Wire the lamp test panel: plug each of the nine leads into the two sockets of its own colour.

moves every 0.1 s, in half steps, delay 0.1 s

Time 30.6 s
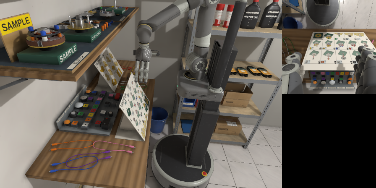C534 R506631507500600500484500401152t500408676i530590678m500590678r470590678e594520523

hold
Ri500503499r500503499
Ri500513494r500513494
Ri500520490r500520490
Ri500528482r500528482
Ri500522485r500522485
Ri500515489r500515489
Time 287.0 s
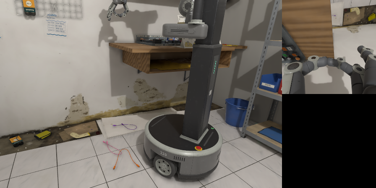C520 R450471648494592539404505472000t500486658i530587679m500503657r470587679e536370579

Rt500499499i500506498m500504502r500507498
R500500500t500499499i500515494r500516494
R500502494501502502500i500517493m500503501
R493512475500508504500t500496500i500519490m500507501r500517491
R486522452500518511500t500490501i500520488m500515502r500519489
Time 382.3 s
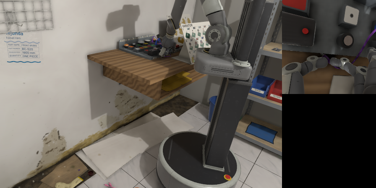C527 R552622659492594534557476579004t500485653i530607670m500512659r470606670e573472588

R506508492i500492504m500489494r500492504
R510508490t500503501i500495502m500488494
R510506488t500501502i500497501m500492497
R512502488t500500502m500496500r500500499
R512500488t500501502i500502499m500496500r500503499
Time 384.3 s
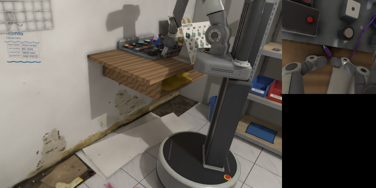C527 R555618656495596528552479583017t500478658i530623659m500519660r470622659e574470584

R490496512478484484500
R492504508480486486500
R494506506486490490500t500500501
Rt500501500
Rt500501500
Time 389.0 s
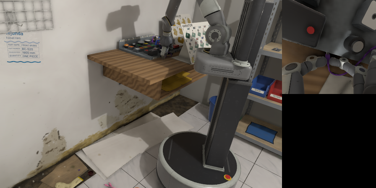C527 R554622658505599513538486591004t500483657i530614666m500510659r470596676e567475589

R492424490504476500500t500510495i500494504
R488412486506468500500
R482410484508462500500i500499501r500499500
R478410484508458500500i500499500
R476412484508456500500
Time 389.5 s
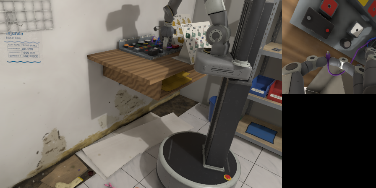C527 R550600654500598520511480597003t500483657i530607671m500510660r470595676e584464574

R472414481508456500500
R468414479508454500500i500496502
R462418477508454498500i500494503
R454424477508454498500
R438444483506456500500i500495502
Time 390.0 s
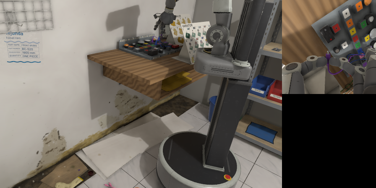C527 R542578649490596526472473592003t500483657i530603673m500510660r470594676e599459564

R422468488506458500500i500495502
R414498496504462500500
R416520500504464500500i500497501
R432528505502472502500
R450526503502480502500
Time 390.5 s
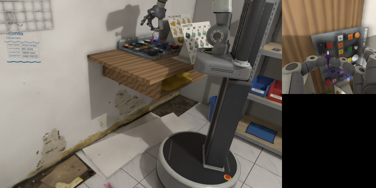C527 R519572646480595525437468571003t500483657i530595676m500510660r470594676e591460566

R474518503500488502500
R492508502500496502500
hold
hold
hold
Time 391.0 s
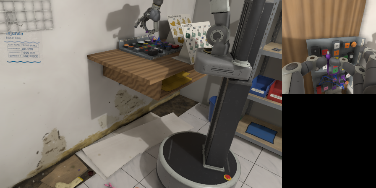C527 R514575646477595523432468566003t500483657i530595676m500510660r470594676e588461567

R486512502498496498500
R470526503496492498500
R454544505496488496500
R446554507496486494500
R444560505494486494500
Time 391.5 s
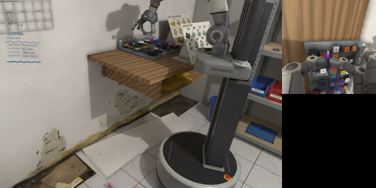C527 R507583647479596519427471562003t500483657i530595676m500510660r470594676e577466574

R446564505494486496500
R450568503494486496500
R456572501496490494500
R460574499496492494500
R462576497496492494500
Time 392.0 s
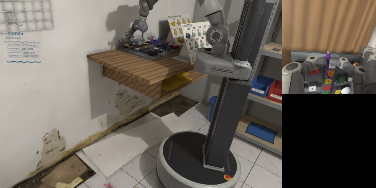C527 R493602648483598511418480554003t500483657i530595676m500510660r470594676e560478584

R472572499496494494500
R480566498496496494500
R486552498
R490540498500498500500
R494528496
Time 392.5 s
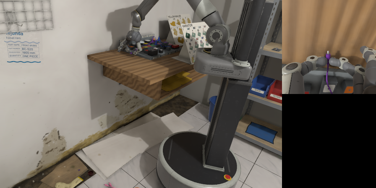C527 R486620647488599507415486551003t500483657i530595676m500510660r470594676e549488590

R498522496500500500500
hold
R500502498
hold
hold
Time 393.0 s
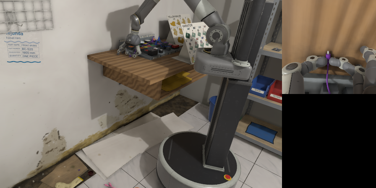C527 R486623646488599507415486550003t500483657i530595676m500510660r470594676e548490590

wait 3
R498500496
R494500492
R492500490
R494502492
hold
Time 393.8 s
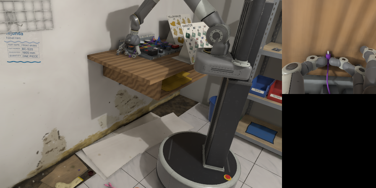C527 R485623645488599507415486550003t500483657i530595676m500510660r470594676e548490590

hold
Rt500508496m500487493
Rt500503499m500495498
R500500498t500499500m500501500
Rt500498500m500502500
Rt500496500m500503500
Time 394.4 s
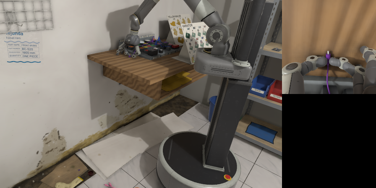C527 R484623644488599507415486551004t500483657i530595676m500511660r470594676e548489589

Rt500495500m500504500
Rt500491501i500514493m500511500r500514492
Rt500494500i500517491m500511500r500521488
Rt500495501i500521488m500507500r500518490
Rt500496501i500517488m500502500r500514491
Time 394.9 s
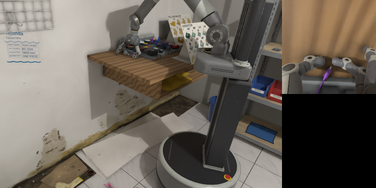C527 R484623644488599507415486550020t500476657i530605671m500520660r470605671e548489589

Ri500513490m500499500r500512491
hold
R500498500
R500486500i500505496r500503497
R500474500498500502500t500499501i500504496
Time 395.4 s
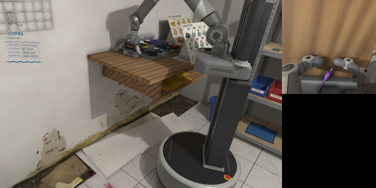C527 R484623644488599507415486550025t500473658i530621660m500522660r470623658e548489589

R506470506486498510500t500503500i500503497
R512476512474494519500
R516482518463492525500e558504579
R514486516459492527500
R508490512459492529500
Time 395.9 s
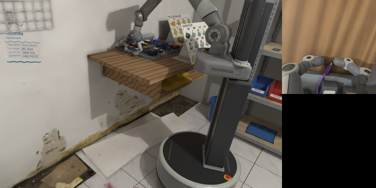C527 R486617646477597490415485550023t500475658i530625657m500522660r470625657e557487600

R510492514459492531500
R512490514459492531500
R512490514459492529500
R512496516463494525500
R514502516472496521500
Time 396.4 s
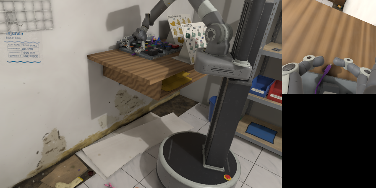C527 R489613649455575451415481549022t500476658i530625657m500522660r470625657e573502626

R510504510484498514500
hold
hold
R504490500514508490500m500501500
R508482500528516481500
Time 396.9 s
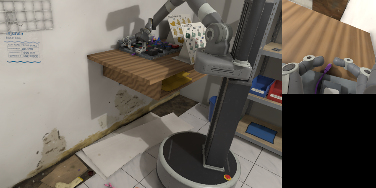C527 R490613650450567444416480550022t500476658i530625657m500522660r470625657e575504628

R506480496536520477500
R504488498539522475500t500499500
R504490502541522475500
R506488498541522475500
R504488496542524477500
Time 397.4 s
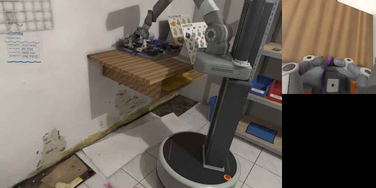C527 R492610651458588477422478559024t500475658i530625657m500522660r470625657e571486610

R504492500542524477500e470462409
R506498502536520481500e468478425
R506500504528514487500
R504502502516508492500
R502502500
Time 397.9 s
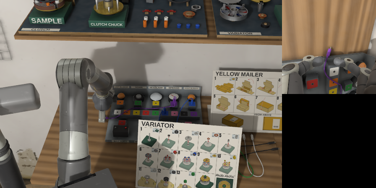C539 R447803586496595530509470595024t500475658i530625657m500522660r470625657e439672492

R503500500500500497500
R500500500
R497504500
R501522506500498503500
R503542512499496507500
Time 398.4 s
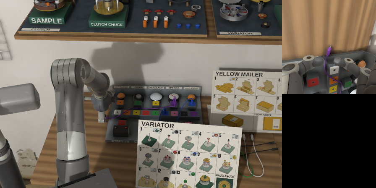C539 R447804586499595531509469595024t500475658i530625657m500522660r470625657e437672493

R503550515499494507500
R502548514501496506500
R498532509502498504500
R499518504
hold
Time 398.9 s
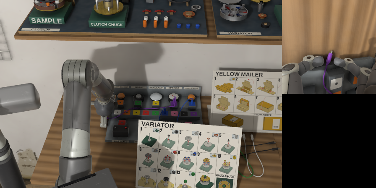C539 R447815589493595531507470595024t500475658i530625657m500522660r470625657e443678500

R500502500
hold
hold
Rt500505500m500495500
hold
Rt500505500
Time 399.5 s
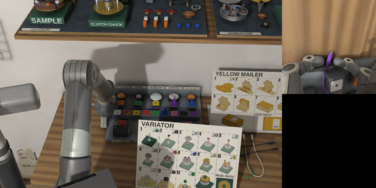C539 R447816589493595531507470595018t500478658i530625657m500519660r470625657e443679501

Rt500504500m500495500
Rt500503500m500495500
Rt500503500m500495500
Rt500504500m500495500
Rt500504500m500501500
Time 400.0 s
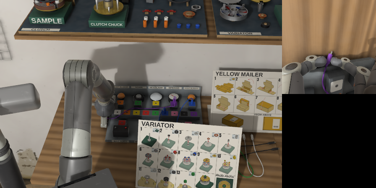C539 R447816590493595531507470595009t500482658i530625657m500514660r470625657e443679501

Rt500500499i500499501m500497499r500499501
Rt500501498i500496504m500495497r500496504
R499498502t500501498i500493506m500493497r500494505
R497494500t500502499r500493506
R494492501t500502499i500497503
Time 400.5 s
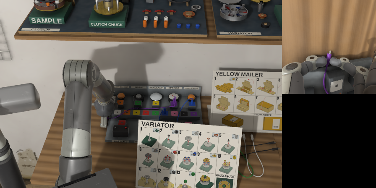C539 R447816590493595531507470595005t500483657i530620661m500511659r470620661e443679501

R490490500t500503499i500496503m500496499r500494505
R490492500t500504498i500495504m500495498r500494504
R494496501t500505498m500494498
Ri500495503m500493497r500496502
Rt500506497i500496502m500492496r500494504
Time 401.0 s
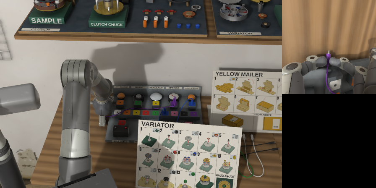C539 R445814590493595531507470595004t500483658i530614666m500511660r470612667e442678500

Rt500507497i500496503m500491495r500493504
R503488500504500498500i500495503m500490495r500496503
R506470502511500496500t500508496i500497502m500489494r500501500
R515448504518502494500i500500499m500488494r500503498
R528432507522504489500t500509495i500502499m500487492
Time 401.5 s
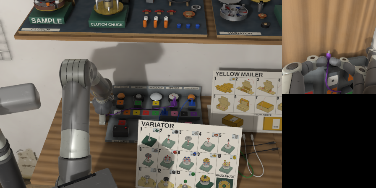C539 R446809590495593536507464593004t500484658i530607670m500511660r470608670e442676497

R542432508518506484500i500502499m500486492
R555446508509510479500
R563458507502514476500t500510494i500499500m500484491e446496490
R571464508498516470500e440506501
R579468507495516468500t500511494i500498501m500483490r500499501e430516513
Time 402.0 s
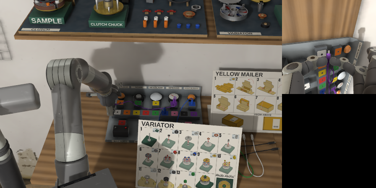C539 R461794593515588546507453588004t500484658i530609669m500511661r470609668e434669488

R583470508491516467500
R586470508486514466500t500512493i500498501m500482488r500498502
R590472506482510468500
R592474504478506470500t500513492i500498501m500480487r500497502
R593478503474506472500
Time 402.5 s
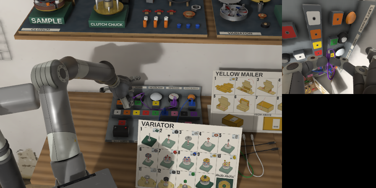C539 R486786594545583532504462592004t500484658i530606670m500511661r470608670e420675494

R593480503474506472500i500498502m500479486
R594482501476504473500t500514491i500498502m500478485r500498501
R595484497480504477500
R595488494488506486500t500515491i500497501m500477484r500498501
R596492492495506491500t500514491i500497501m500478485r500496502
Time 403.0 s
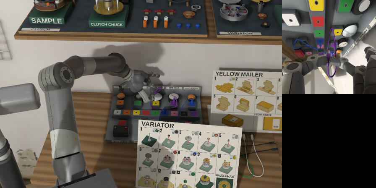C539 R512780594564576513502482598004t500484658i530604672m500511661r470605672e421687506

R597496491499506494500t500512493i500495503m500482488r500494503
R595500487501506498500t500509494i500493504m500485490r500493503
R595498487503506500500i500493503r500494503
R597500485499500502500t500510494i500497501m500483490r500495502
R595508484488490506500t500511493i500498501m500482488
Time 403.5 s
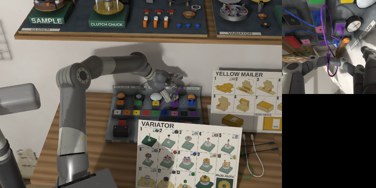C539 R539779591567574508507483598004t500484658i530596676m500511661r470597675e435692512

R589520482478482511500t500512492m500481487
R575542480471472517500t500515491m500477485
R554558484473470517500t500517490i500499500m500475483
R527566491486482512500t500518488m500472480
R507560498498492506500t500520486m500469477
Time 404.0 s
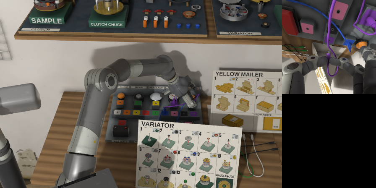C539 R559790587556583503488504599003t500484659i530594677m500511661r470594676e459697514

R498548499
R500530497504500501500
R500514500t500521486
Rt500518488i500498501m500472480r500499501
Rt500515491i500495502m500477485r500495502
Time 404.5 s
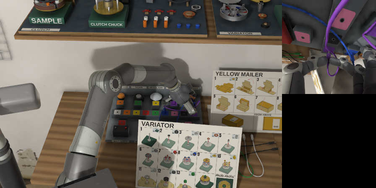C539 R559800587554584505486503599003t500484659i530594676m500511661r470594676e463701515

Rt500512493i500494502m500482489r500494502
R506502499t500511493i500498501m500483490r500498501
R516504500498498499500i500502500r500502499
R519506502
R512506502i500503499r500503499
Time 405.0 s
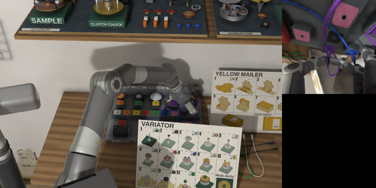C539 R562801587554584505485504599003t500484659i530593677m500511662r470592677e464703515

R503506500t500512492m500481488
Rt500514491m500479486
Rt500516490m500476484
Rt500518488m500473481
Rt500519487m500471479
Rt500521485m500468476
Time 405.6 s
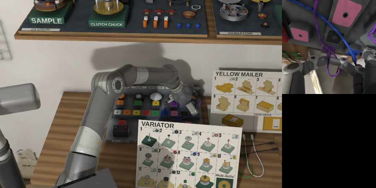C539 R562801587554584505485504599003t500484659i530595676m500511662r470594677e465703516

R503500500500502500500i500499500
R503502500
R503508500
R501510498
hold
R501504498
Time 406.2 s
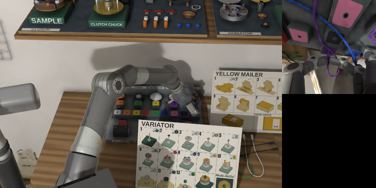C539 R562802587554584506485503599003t500484660i530596675m500511662r470594677e465703516

hold
hold
R501504498500498500500
R501504498500494500500
R500502500498492499500
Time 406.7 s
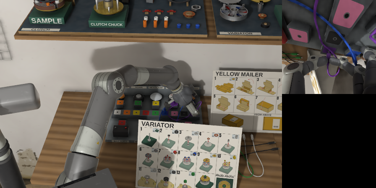C539 R563803587554584507483503598003t500484660i530596675m500511662r470594677e465703515

R498502499498492499500
R498502499500494500500
hold
hold
hold
R497502497
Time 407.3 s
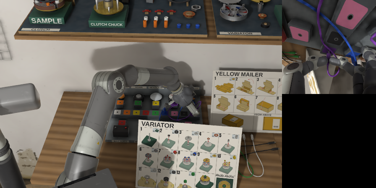C539 R562803587554584510478503597003t500484660i530595676m500511662r470594677e466701514

hold
hold
hold
hold
R494502498
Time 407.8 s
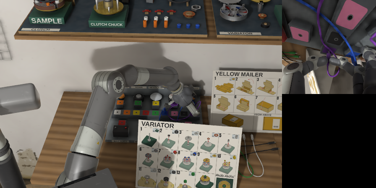C539 R562802587554584510478503597003t500484660i530595676m500511662r470594677e465701514

hold
hold
hold
R494504498499506502500
R490506497499510502500
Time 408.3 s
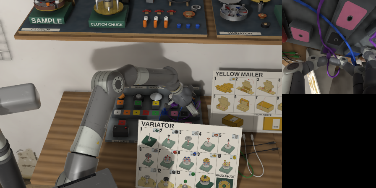C539 R562802587554584510478503597003t500484660i530595676m500511662r470594677e465701514

R487508497499508502500
R487508497
R488508498
R488508498
hold
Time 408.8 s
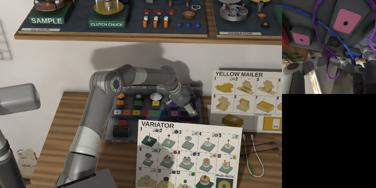C539 R559803586554584507483503598003t500484660i530595676m500511661r470594677e463701515

R496508499
hold
hold
R497508500t500526480m500463469r500501500
R496510502t500527479m500462467
R494512501
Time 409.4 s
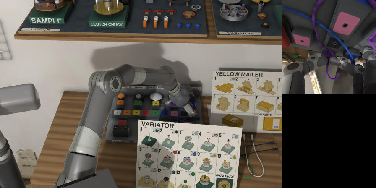C539 R559803586554584506483503598003t500484660i530594676m500511661r470595676e463701515

R494514501
R496516502
R496516502
R496518502
R496522502
R494524501
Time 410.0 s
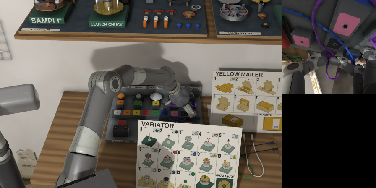C539 R559803586555584507483503599003t500484660i530594676m500510661r470595677e463702516

R496524502
Rt500524481m500469475
Rt500524482
R499508502
hold
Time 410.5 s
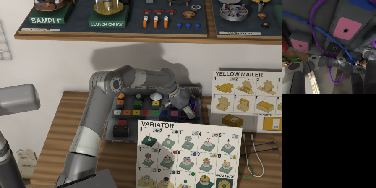C539 R558806586553584508483502599000t500487658i530595676m500504657r470595677e463702515

hold
R497504503m500469475r500500499
R497502503t500517487i500506497m500478484r500508496
R499498502t500503495i500519490m500497496r500520488
R499494502t500493500i500520488m500512503r500522486
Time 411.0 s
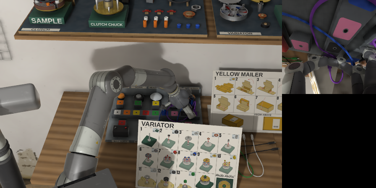C539 R558806586553584507483502599000t500487658i530601673m500504657r470602673e463702515

R500488503495496496500t500492500i500522485m500515503r500520486
R502482504495492496500i500519485r500513490
R503480505497492497500t500496500i500517485m500510503r500508494
R506482505500492500500i500512488m500506502r500504496
Ri500510490m500501501r500502498
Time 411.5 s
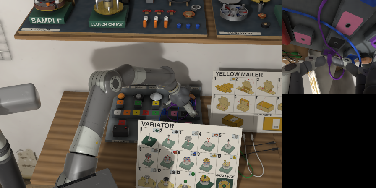C539 R559802586555583507478506597016t500480658i530624657m500519660r470623658e463701515

R500496500i500509491m500499500
R500500500i500505495
Ri500501499
Ri500497503
Ri500496504
R504498501i500496504
